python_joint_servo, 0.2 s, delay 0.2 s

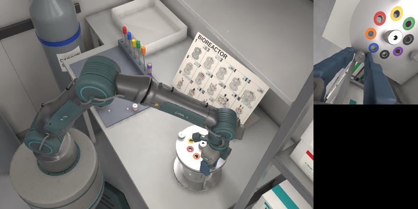R joints 65 31 84 0 65 31, 281 -544 206, 0 0 -100, 99 -11 0, 31. Torso joints 174. Base. Camera -248 -668 1223, 50 34 -80, 56 -83 0
arm.servo_j([1.139, 0.534, 1.474, 0.000, 1.134, 0.543])
arm.gripper.move(0.031)
torso.move(0.174)
base.move(0.000, 0.000, 0.000)

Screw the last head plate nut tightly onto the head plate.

arm.servo_j([1.135, 0.501, 1.528, -0.004, 1.110, -0.413])
